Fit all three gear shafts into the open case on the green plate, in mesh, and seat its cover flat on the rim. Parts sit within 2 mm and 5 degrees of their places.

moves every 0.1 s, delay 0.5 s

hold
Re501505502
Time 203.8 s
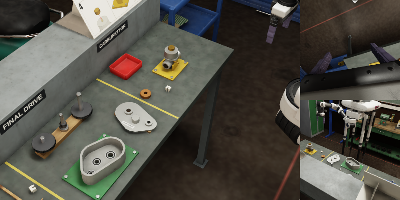C546 R611709532500600500435500424110e675672472

Re501513507
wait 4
B506504500
B518511500
B533519500
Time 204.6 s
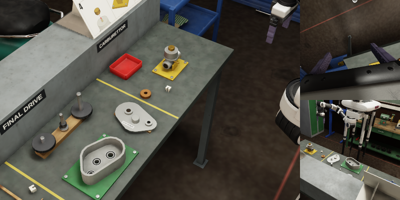C546 R611709532501600500435500424110e675675474

B543525500
B546527500
B542525499
B531519499
B516510500
hold
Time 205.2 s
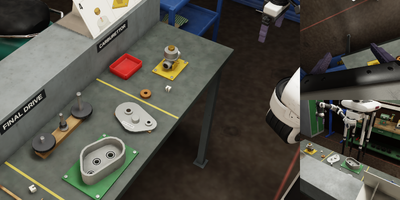C546 R598709534500600500435500424110e663675476

hold
hold
hold
hold
hold
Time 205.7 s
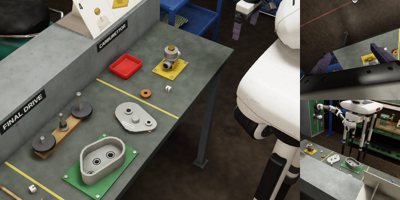C546 R583709537501600500435500424110e647675479

R490501496
R477502492
R461502487500499500500
R451503484500498500500e481489519
R445504482e476486522
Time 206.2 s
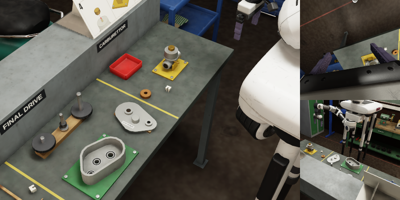C546 R584709537501600500435500424110e648675478

R444504482500499500460e473486523
R444503481500499501460e469491527
R444504481500498501460e467503533
R444504481e463504534
R444504482499499500460e459498530
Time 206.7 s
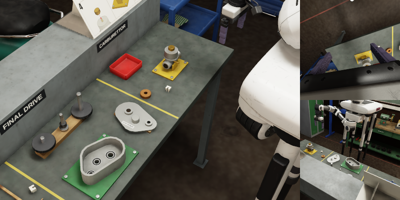C546 R565710530501600500436501423110e641671486

R444503481500499500460e456490524
R444504481500498501473e453499526
R444504481e450507527
R444505482e448505523
R444504481500499500500e447497516
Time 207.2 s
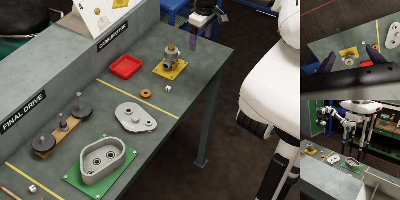C546 R539712522501600500438501422079e628670498

R444503480500498500500e445496512
R445503481e443509514
R444504482500499501500
R444505482500499501500
R444504481500498501500
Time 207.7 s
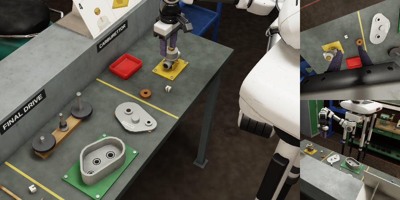C546 R508714512501600500439500420045e598669513

R444504481
R444505481e445501490
R444507482500499500500e445501486
R445508482e446503483
R446513482500498501500e448508482
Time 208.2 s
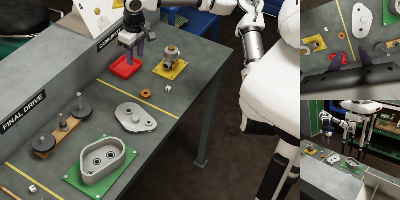C546 R483716503501600500441500419045e574671517

R448519483e452511481
R455529486501498501500
R464536488
R478536493
R490529498
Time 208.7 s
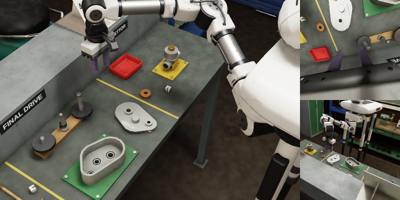C546 R455719494501600499443500418045e545673512

R498516501
R500506501
hold
hold
hold
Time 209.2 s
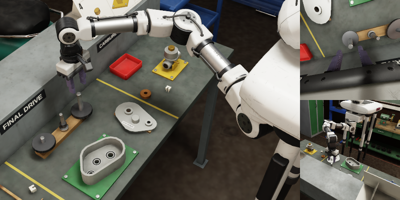C546 R437734488500600500445500417045e526681504

R500508499
R500516498500500500481e501506502
R500525499e501510503
R500526500e501510503
R501524500e501510503
R501518500
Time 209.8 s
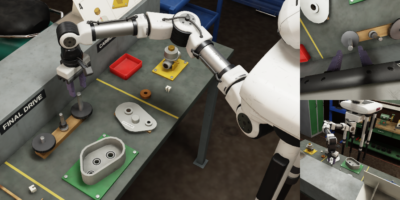C546 R437737488500600500445500417045e526684505

R500510500
hold
hold
R500500500500500500475
hold
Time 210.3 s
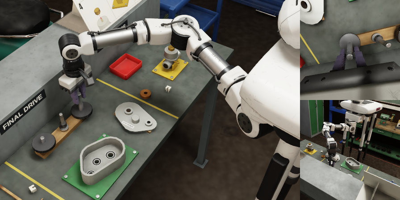C546 R437749488500600500445500417026e526689506

hold
hold
hold
hold
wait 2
R500491500
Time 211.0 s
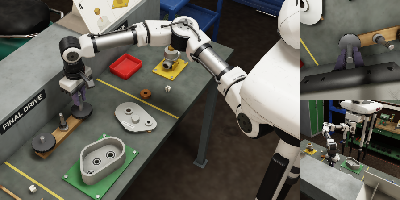C546 R437750488500600500445500417017e526689506

R501481499
R503468495
R508461487e505479498
R515464475e508477499
R521473464e511480501
R526483457e511486502
R527489455e509488501
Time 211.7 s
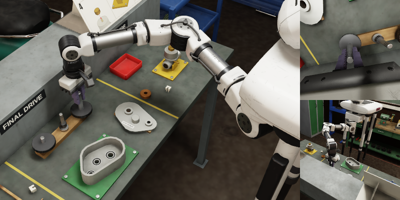C546 R437747488500600500445500417017e526688506

R528494455e507490500
R527497454e504490499
R527499454e502492498
R527501455e497502499
R527505457e493512500
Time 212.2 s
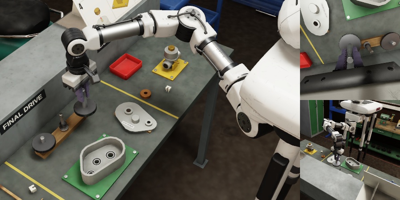C546 R446733472500600500445500417017e531678506

R524508460e491511499
R517513471e492507498
R510513483e495504498
R504509493e498504500
Re499501500
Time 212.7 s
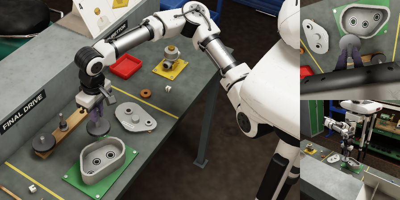C546 R460733449500600500445500417017e530677506

R500499499
hold
hold
hold
R502505501
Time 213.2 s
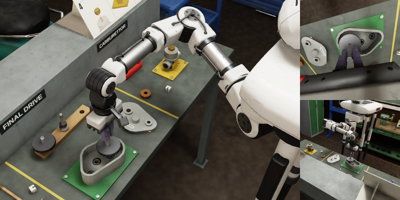C546 R466739439500600500445500417017e528680505

R503512501
R503516501
R501513500
R500511499
R500510500e499503500
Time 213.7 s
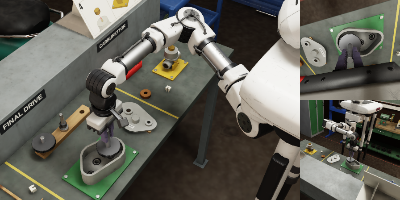C546 R466740439500600500445500417017e528680505

R500507500e500501500
Re501498500
hold
hold
R500501500500500500519
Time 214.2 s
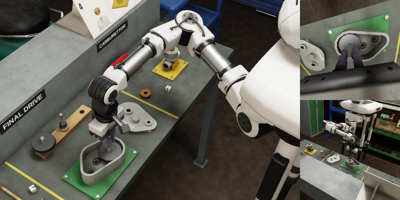C546 R467747439500600500445500417017e527684506

hold
hold
hold
hold
hold
hold
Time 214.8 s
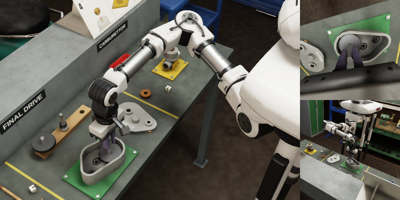C546 R467748439500600500445500417017e527684506

hold
R500490500
R498480501
R489473508
R478473515
R466479523e494495494
R459488527e489499492
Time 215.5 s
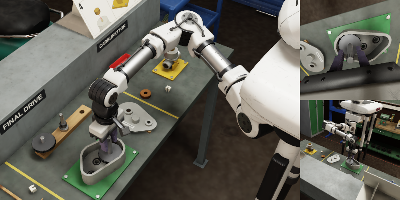C546 R467748439500600500445500417036e528683506

R456495530e486503491
R456499529e484506490
R456501530e482507488
R456502530e479508485
R456503529e478509483
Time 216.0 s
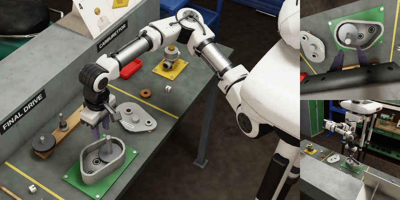C546 R457736446500600500445500417036e525680504

R460506526e478509482
R470509520e483509486
R482511512e490508492
R492509505e496505497
R497504502e499501499
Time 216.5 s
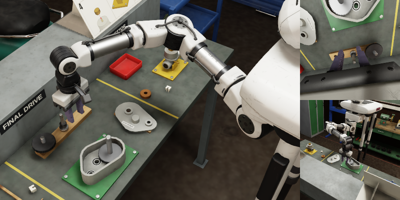C546 R435736460500600500445500417036e516684497

hold
hold
hold
R500508500
R500517500500500500484
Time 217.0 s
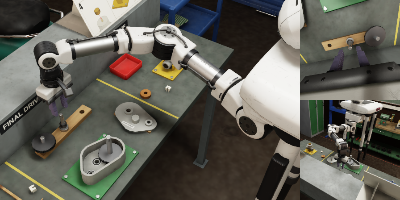C546 R424739468500600500445500417036e511687493

R500526500
R500529500
R501526500
R500519500e501507502
R500510500e499501500
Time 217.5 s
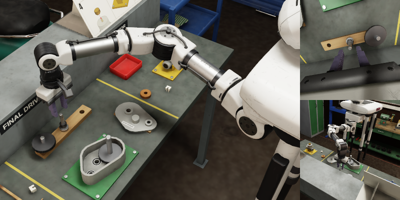C546 R424742468500600500445500417036e511689493

hold
hold
R500499500500500500480
hold
hold
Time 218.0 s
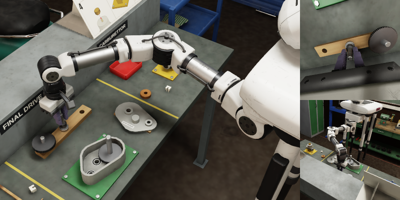C546 R424753468500600500445500417020e511694494

hold
hold
hold
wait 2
R500490500
R501479499
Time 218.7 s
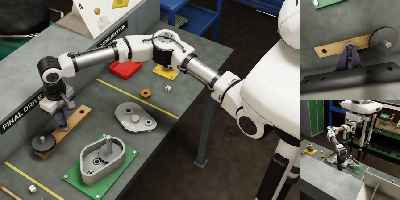C546 R424753468500600500445500417012e511694494

R505466491
R511462481
R519466468e507479501
R526476458e508481502
R530487452e506486501
R531494449e502492499
R531498449e500493497
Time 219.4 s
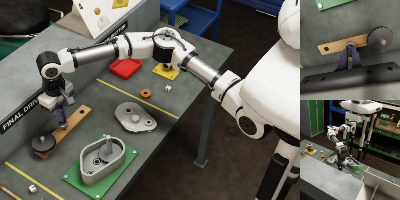C546 R425744466500600500445500417012e511689494

R531500449e498493495
R531503450e495495493
R529506453e493496491
R522510463
R514512477
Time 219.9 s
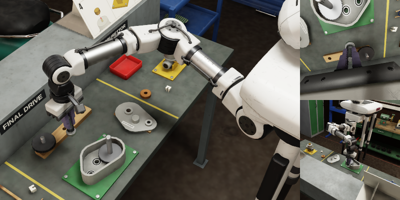C546 R438735444500600501445500417012e514682494

R506509489
R502504497
hold
hold
hold
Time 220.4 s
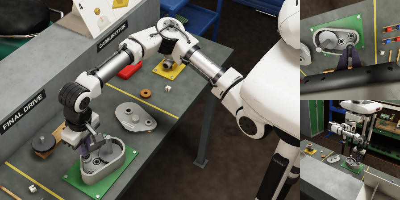C546 R452739422500600501445500417012e511681491

R499506501
R499513501
R499517501
R500517500
R500514500
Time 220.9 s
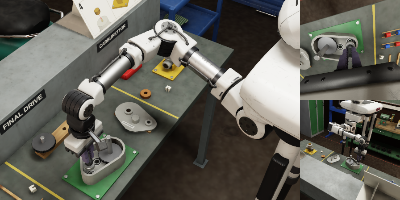C546 R453740420500600500445500417012e510681490

R500512500e500503501
R500511500e500502501
R499511501
R499506501
hold
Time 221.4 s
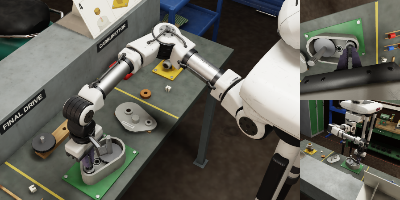C546 R452748421500600500445500417012e509685491

hold
R499502501500500501517
hold
hold
hold
R499502500500500500500
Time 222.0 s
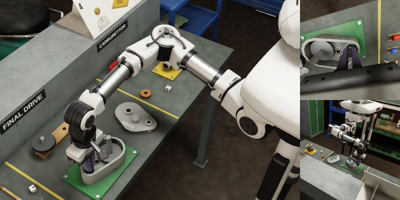C546 R453751421500600500445500417012e509687491

hold
R501499500
hold
hold
hold
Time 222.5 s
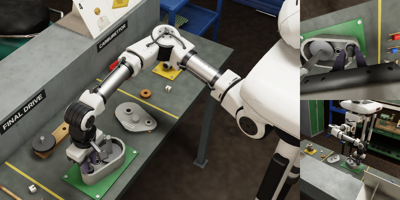C546 R452752421500600500445500417029e509687491

R500489500
R497478502
R482475511
R466480522e496494493
R455489529e493499491
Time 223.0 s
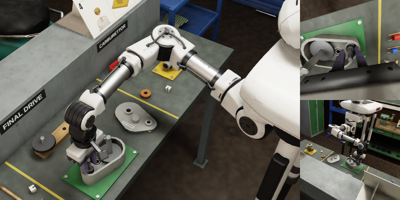C546 R452752421500600500445500417029e509687491

R451494532500500500508e489504488
R450499532e486508485
R450501533e483509481
R451504532e481509477
R454506530e480510474
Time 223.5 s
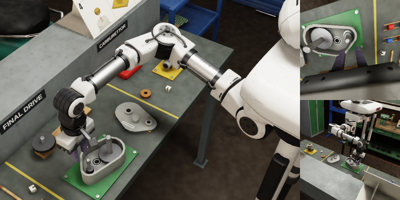C546 R444743427500600500445500417029e509684490

R465509523
R477512514
R489510507
hold
hold
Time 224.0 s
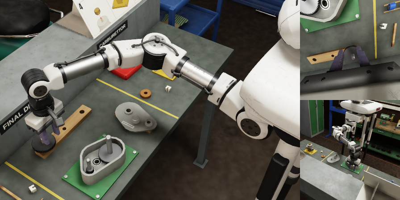C546 R419742443501600499445500417037e502688482

hold
hold
R500510499500500500486
R500519499
R500524499
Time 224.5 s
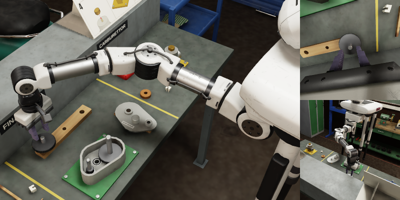C546 R411746448500600499445499417037e497691475

R500519500
R500511500
hold
R500500500
R500500500500500500478
R500500500
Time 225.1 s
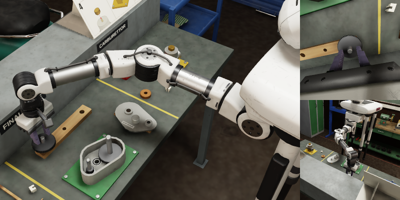C546 R411753448500600500445500417034e497696476

hold
hold
hold
hold
R500490500
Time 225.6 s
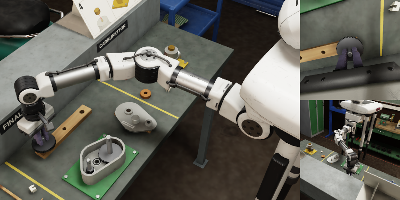C546 R411755448500600499445499417014e497696476

R500478500e501486498
R503462499e503478499
R509453497e505475502
R520451493e513474512
R531456490e518474519
R542467486e523477525
R549478483e525482528
R554489481e526486528
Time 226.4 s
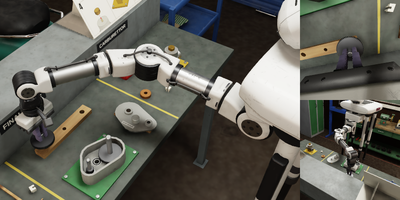C546 R412745447500600500445499417014e498690476

R555495481e526490526
R555500481e524491522
R551502482
R540505486
R526508491
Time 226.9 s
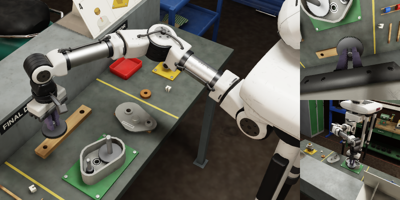C546 R430729441499600500445500417014e510679489

R513506496500500500500
R505502498
hold
hold
hold
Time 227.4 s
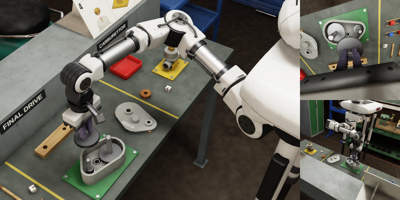C546 R454730433500600500445500417014e519677497

R499508499500500499500
R499518499
R500527499499500499500e497512502
R500530500e498512503
R501529500e498511502
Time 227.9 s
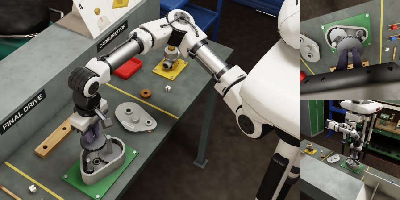C546 R456732432500600500445500417014e519677498

R501525500
R500519500
R500513500
R500510500
R500511499
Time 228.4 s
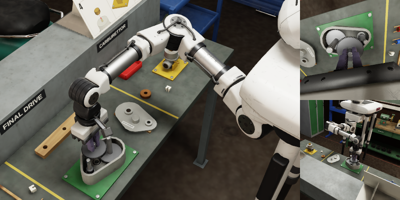C546 R456745432501600499445500417014e518683498

R500506499
hold
hold
R500502500500500500517
hold
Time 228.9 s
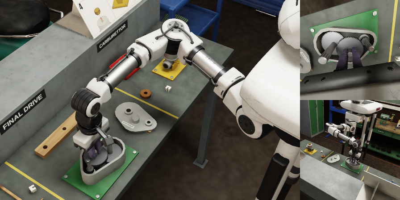C546 R456753432501600499445500417014e517687499

hold
hold
hold
R500500500
hold
hold
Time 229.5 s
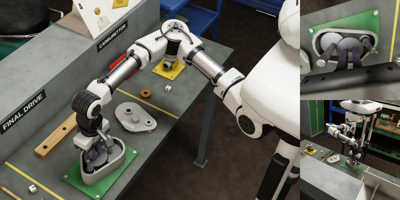C546 R456753432501600500445500417014e517687499

R500490500
R500477500
R500462500e505479498
R502455503500499500500
R510459516500495500500
R520471532500491500511
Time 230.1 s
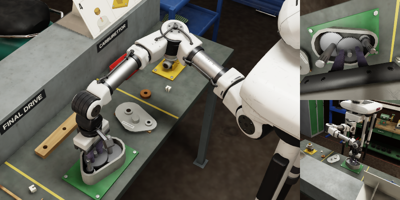C546 R456753432501600500445500417031e517687499

R527484543500488500500e540497528
R529491547500488500500e544501529
R530497547500488500500e546503527
R530500547500488500500
R530506547500488500500
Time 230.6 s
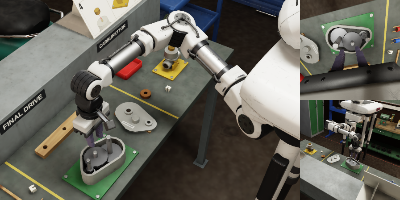C546 R460734438500600500450500413031e524679502

R529512546500489500500
R527522542501489500500e544518517
R523531537501488500500e538520513
R517540527501488500500e527522509
R511545518500490499500
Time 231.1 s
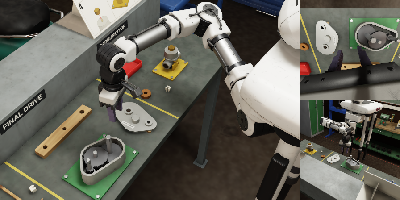C546 R473732459500600499468499405042e543680513

R505540509500492500500
R502529504500495500500
R501515500
hold
hold
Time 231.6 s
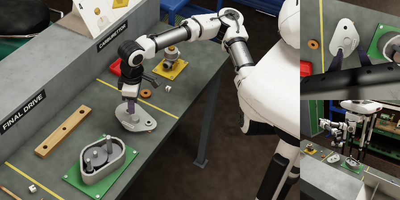C546 R485746477500600500487500401042e563691521

hold
hold
R500507500500500500495
R501514500
R501518500
